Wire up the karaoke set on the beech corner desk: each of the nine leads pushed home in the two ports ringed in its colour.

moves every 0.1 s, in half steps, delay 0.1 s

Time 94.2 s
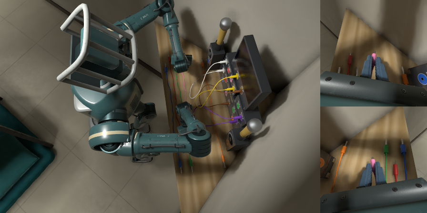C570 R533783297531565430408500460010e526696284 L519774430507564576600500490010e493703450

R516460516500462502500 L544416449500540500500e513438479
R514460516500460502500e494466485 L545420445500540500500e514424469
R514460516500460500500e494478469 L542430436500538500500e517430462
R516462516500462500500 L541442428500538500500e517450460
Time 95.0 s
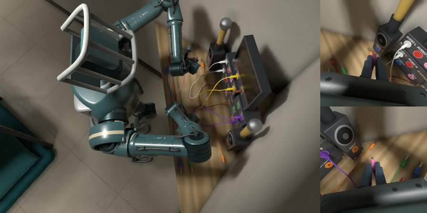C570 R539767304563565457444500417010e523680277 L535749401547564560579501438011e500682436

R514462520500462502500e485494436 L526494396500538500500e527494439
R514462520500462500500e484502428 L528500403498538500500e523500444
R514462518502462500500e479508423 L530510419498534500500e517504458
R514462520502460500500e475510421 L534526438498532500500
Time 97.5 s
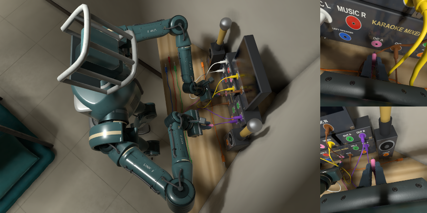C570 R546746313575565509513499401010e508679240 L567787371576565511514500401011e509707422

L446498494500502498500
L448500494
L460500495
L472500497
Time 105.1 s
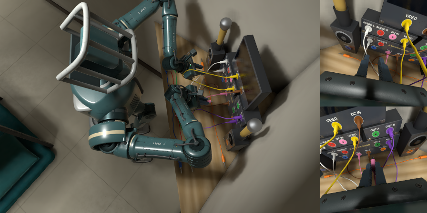C570 R545747346575566509512499401010e523680276 L543749390575563520526500403024e493682447

R501502595e502514587 L479512596500494498500e413538584
R513510580 L476526584498496498500e414562576
R527512566 L469540573498498496500e418566567
R543516547 L465552554497502494500e427568552
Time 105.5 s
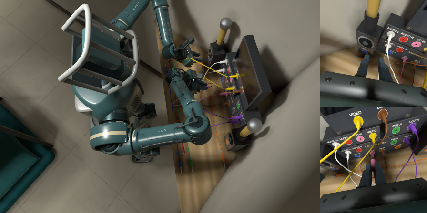C570 R547748366574566509513500401010e524683294 L541753411572564528535502406024e479688461

R557520533 L469560539495504493500e441562537
R570526522 L485560526496502496500e468544518
R573528517e502516504 L494548515498500498500e483534508
R563522516e501524512 L495528509e488526503
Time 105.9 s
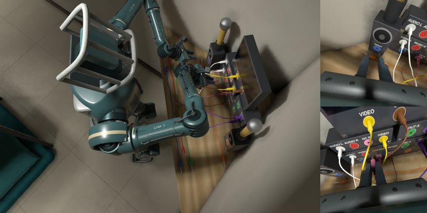C570 R558752374575566510513500401010e524688300 L535765420573562528536500407024e469700468

R551518514 L498512504e492516503
R537514510 L500504500500500500500e496510502
R526508505
R512504503 L500500500
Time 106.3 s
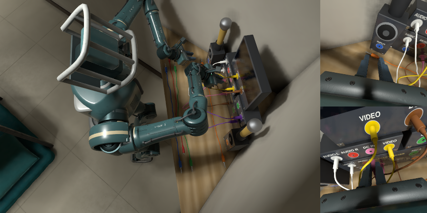C570 R569757377575566510513500401010e524692302 L534769421573562528536500407024e467704469

hold
R500500500
hold
hold
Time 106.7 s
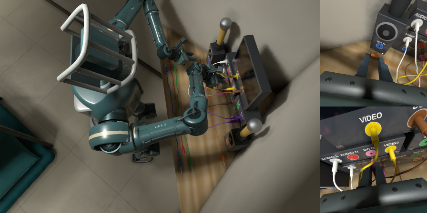C570 R570757377575566510513500401010e524693303 L534769421573562528536500407024e467704469

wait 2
R504498500
R508496501
R510496501
R510498501
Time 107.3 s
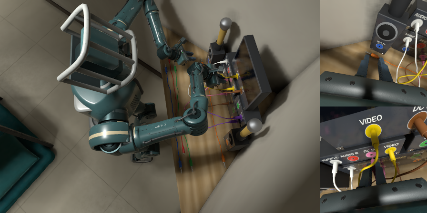C570 R572757377575566510513500401010e524693303 L534769421573562528536500407024e467704469

R510500501
R512500503
R512500501
R512500499
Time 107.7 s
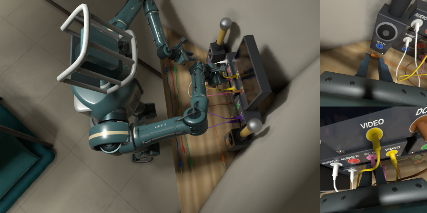C570 R573756377574566510513500401010e524693303 L534768421573562528536500407024e467704469

R516500500
R518500500
R520500500
R524500499
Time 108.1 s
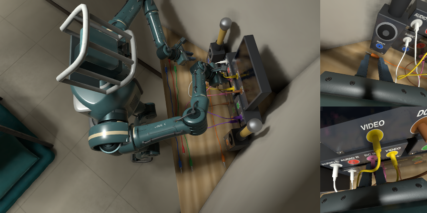C570 R574756378574567510513500401010e524693303 L534768421573562528536500407024e467704469

R528500499
R530500498
R530500498
hold
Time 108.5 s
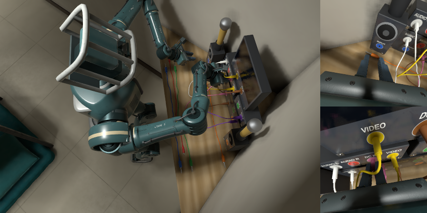C570 R575756378573567510514500401010e524694303 L534768421573562528536500407024e467704469

hold
hold
R512498497
R504500498501502494513
R502498498
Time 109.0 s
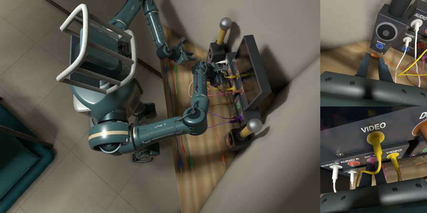C570 R575756378574567510514500401010e524694303 L534769421573562528536500407024e467704469

R502498498
hold
R496500502500500500500
R488496501
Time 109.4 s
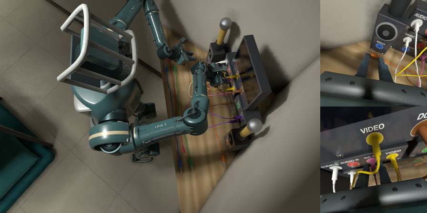C570 R576756378575565510513500401023e524694303 L534769421573562528536500407024e467704469

R476488497500502500500
R459480489500506500500
R441476485500512500500
R424474479500520500500e495474505
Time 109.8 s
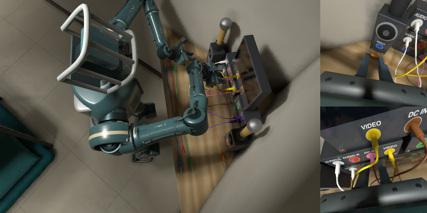C570 R569753376575565508510500401023e524692302 L534769421573562528536500407024e467704469

R415474472498526500500e492474515
R416480462498532500500e492480519
R425490451498538498500 L498502500500496500500
R441498439498540498500 L494502497500490500500
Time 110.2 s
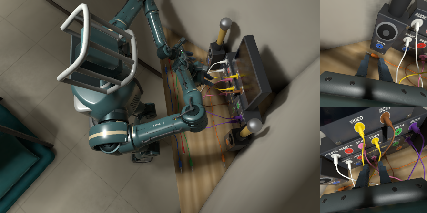C570 R552749370576565493491500400023e522687304 L534769421573562528536500407024e467704469

R454506426498540500500 L489506495500484500500
R470514414498540500500e502490486 L483506492500476502500
R481520405498542500500e498470486 L477508491500470502500
R485520402498542500500e496464483 L471510491500464500500
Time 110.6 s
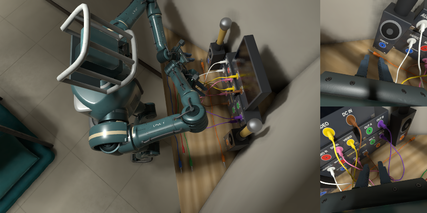C570 R543751354571564472464499407023e523686304 L531770420568563538549500413024e472706466

R485522402500540500500e496468481 L469510490500462500500
R483522401500540500500e501484472 L469512488500460500500
R483520401498540500500e506500462 L469512488500460502500
R483522403498540500500e509512457 L469512486498460502500e541526457
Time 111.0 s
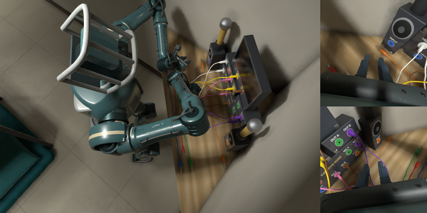C570 R540755334560564453439500421023e522680299 L525772418556563555571499429024e483711459

R483522405498540500500 L469510486498462502500e544508455
R481522405498540500500 L469510486500462500500e555482446
R479522407498540500500 L467510488500462500500e557464440
R477524409498540500500 L467506488500460500500e549466445
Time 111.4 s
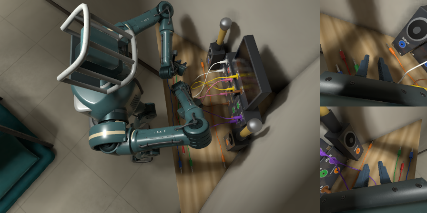C570 R537760314545564437419499442023e524683289 L518774415538563567587499451024e492713449

R472526410500538498500 L467506486500460502500e538476452
R468532414500538498500 L471512487500460502500e531484455
R467540420498536500500 L475516489498460502500e525484461
R470554432498534500500 L479524493498460502500e520488464
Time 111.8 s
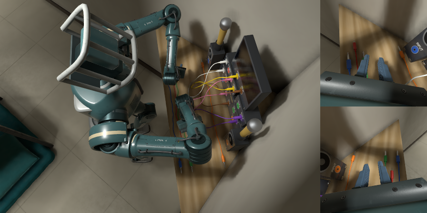C570 R531766295526563427406500466023e525686277 L512776412518564575598499478024e501708439

R474562447500530500500 L482530496500462502500e518492468
R480566461500524500500 L489534495500466502500e515496472
R485562474500518500500 L493532495498472500500e508506483
R489546487500510500500e501542494 L494526497498480500500
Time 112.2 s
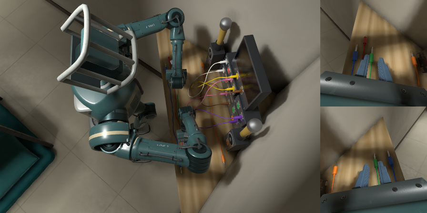C570 R526779285511563423401500486023e525695270 L509782411497564577600500504024e505706432

R495528495500504500500e501530494 L496518500500486500500
R498514498500502500500e498520498 L500508500500492500500
L500502500
hold
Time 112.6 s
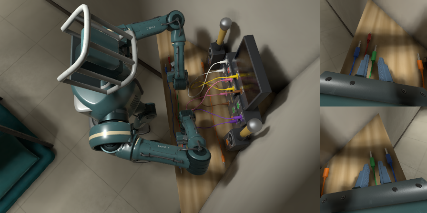C570 R525784283508562422401500490023e525702269 L509785411490564576599500513024e505708431

hold
R503504494 L499504506
R505510489502498500500 L500510514500502500500
R509520479 L499520522
R509526475502496500500 L499526524500504502500
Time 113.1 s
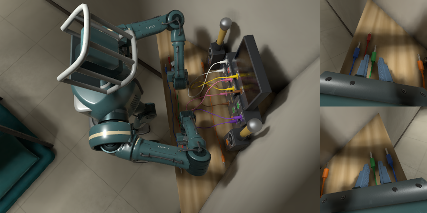C570 R525785282508563423401500489023e525702268 L508786412491564576599500512024e505708432

R507528475502496500500 L500526520
R504524480 L500522516
R503522490502500500500 L499520508
R502518496 L500518504
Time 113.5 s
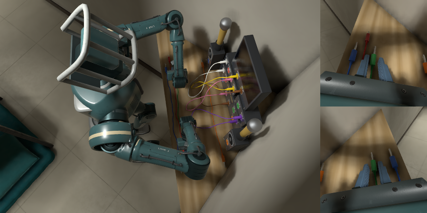C570 R527790278510564424401500487023e524704265 L508791416491564576599501511024e504711434

R500514498 L500514502
R500508498 L500508502
R500504500 L500504500
hold
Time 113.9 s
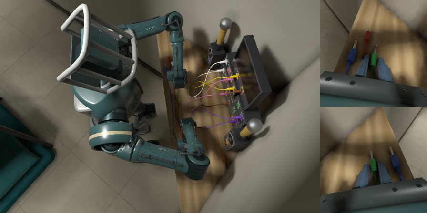C570 R527793277510564424401500487023e524706265 L508794417492564576599501511024e504712433

hold
R500502500500500500476 L500502500500500500476
hold
hold
hold
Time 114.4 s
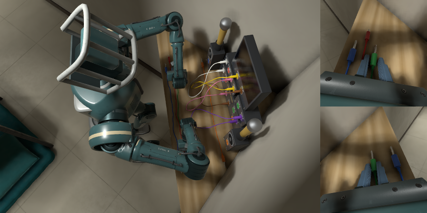C570 R527794277510564424401501487014e524706265 L508794417492564576599500511024e504712433

hold
hold
hold
hold
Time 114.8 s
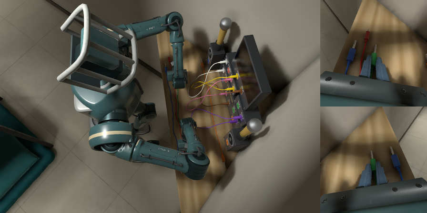C570 R527794277510564424401500487013e524706265 L509794417492564576599500511013e504712433

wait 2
R498490500500496500500 L498494500500504500500
R500478502500492500500 L498486500500508500500
R507462507500484500500 L502470500500516500500
R512452516500478502500 L504460498500522500500
R519446526500472502500 L509450495500530500500
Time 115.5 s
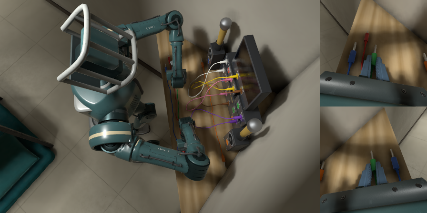C570 R528789277515564425402500481013e524703265 L508791417496564577600500505013e504710434

R524446537500468500500 L509446491500534500500
R529448544500464500500e503450525 L514446486500536500500
R532452550500464500500e503454529 L518450482500536500500
R534456552500464500500 L523456479500536500500
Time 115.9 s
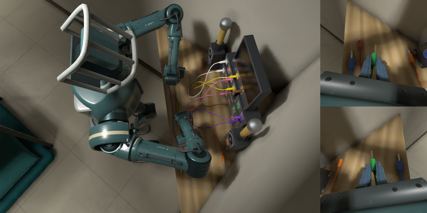C570 R532778284531564430409500459013e524694267 L510780415514564575598500481013e504702435

R534458552502464500500 L525460475500538500500
R534456554502462502500 L528462471500538500500
R534454554500462500500 L530464469500536500500
R530458556500462500500 L532466470500536500500e500458486
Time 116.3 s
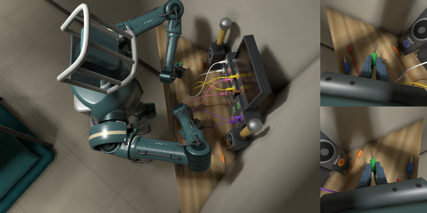C570 R539769296548565441422500437013e524686272 L516772410534564569590500456013e504693433

R527464558500464500500 L532468468500538500500
R521472561500464500500 L530466467500538500500
R512478566500462500500 L528466467500536500500
R504486571502462500500 L530466467500536500500
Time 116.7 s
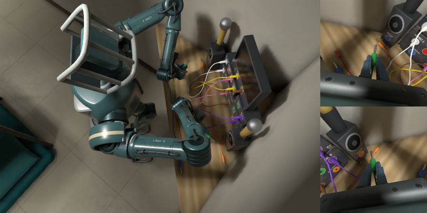C570 R545761308562565455442499419013e523679275 L522764403551564557575500433013e504685432

R497494572502464502500 L530466465500538500500
R497502574502464502500e500492536 L530466465500538500500
R500506570500464500500 L528468465500536500500
R511512562500466500500 L528468465498536500500
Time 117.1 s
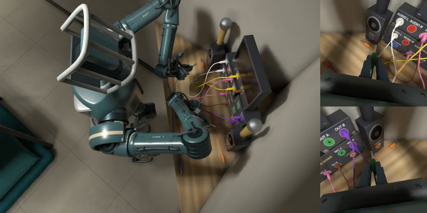C570 R545759323571565474466500406013e522677281 L528757396564564542554501416013e501677433

R526518551500468500500 L528468465498538500500
R544526539502470500500e505518493 L526466467500536500500
R555534531502472500500e510540469 L524468469500534500500e475484527
R562538521502474502500e512560451 L519474474500528500500e478498530
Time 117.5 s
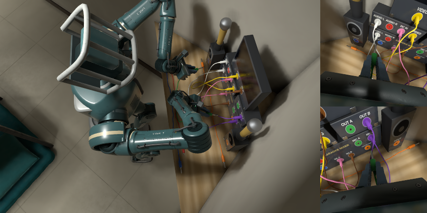C570 R550763334575565491488499401013e523678284 L534750389573564524530501405013e496671436

R564538520500474502500e510566449 L516482480500522500500e483504528
R559534515500478500500e505558456 L512488487498512500500
R549528512502482498500e503540476 L507492495498506500500
R535520508502486500500e500524482
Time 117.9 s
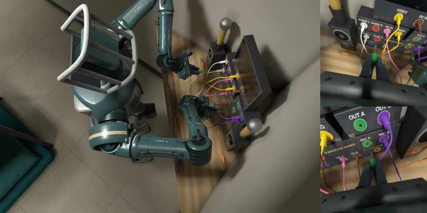C570 R563770338575566504506499400013e525691275 L538746384575565511515500401013e492670442

R523514507500490500500e500520486
hold
hold
R500500500
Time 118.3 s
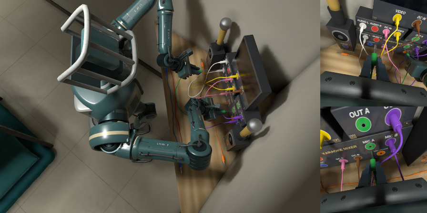C570 R568773340575565510513499401013e525695273 L538746384576565510514500401013e492670442

hold
hold
R504500500
R506498501
R508496501
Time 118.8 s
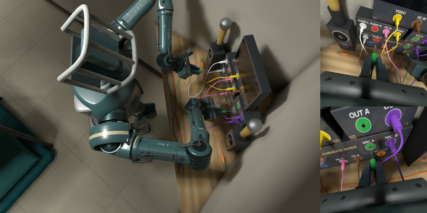C570 R569773340575565510513499401013e525695273 L538746384576565511514500401013e492670442

R510496501
R512498501
R512500501
R510500501
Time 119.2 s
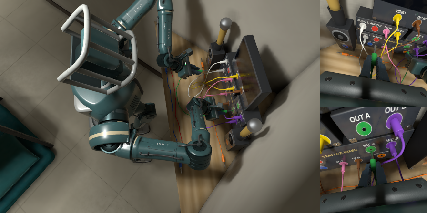C570 R571773340575565510513499401013e525695273 L538746384576565511514500401013e492670442

R510500501
R512500501
R512500501
R512502501
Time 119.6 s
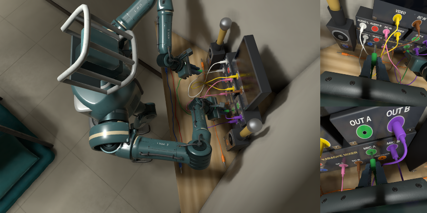C570 R573773340575565510514500401013e525695273 L538746384576565511514500401013e492670442

R512500501
R512500501
R512500501
R514500502
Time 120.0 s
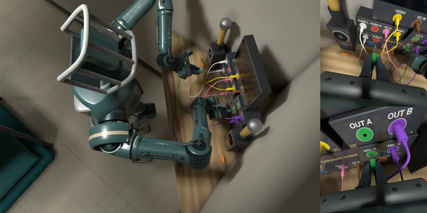C570 R575773340575566510513499401013e525695274 L538746384576565511514500401013e492670442

R516500502
R516500502
R518500502
R520500500
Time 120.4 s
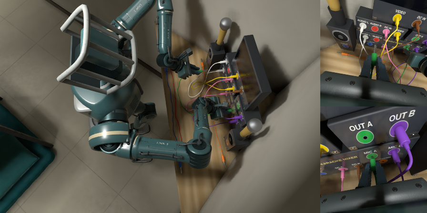C570 R576773341575566510513499401013e525695274 L538746384576565511514500401013e492670442

R522498501
R524498501
R524498501
R524498499
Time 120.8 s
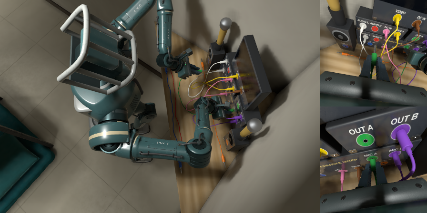C570 R579773341574566510513499401013e525695275 L538746384576565511514500401013e492670442

R522498499
R522496499
hold
hold
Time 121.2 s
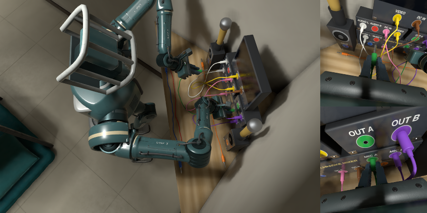C570 R579773341574567510513500401013e525695275 L537745384576564511514500401013e492670442

R512498499
R504500500500500496511
R502500500
hold
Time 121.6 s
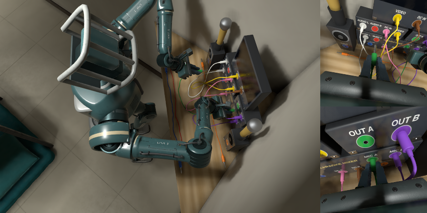C570 R579773341574566510513499401018e525695275 L538746384576565511514500401013e492670442

hold
R498500500
R490496499
R478488495
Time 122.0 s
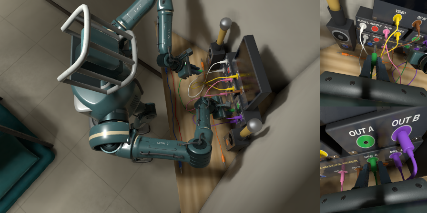C570 R579773341575566510513499401024e525696275 L538746384576565511514500401013e492670442

R461480493500502498500
R443474489500504498500 L500500498
R425470485500506500500e496474485 L501500492
R416466478500508500500e494472483 L502500482
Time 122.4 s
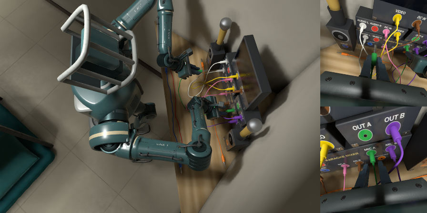C570 R570769339575565509512500401024e525693272 L538746384576565511514500401013e492670442

R419470466500510498500e494478481 L504498462
R429478453500512498500e493486475 L509498445
R451484438500512500500 L513498423
R471492424500512500500 L513502409500502500500
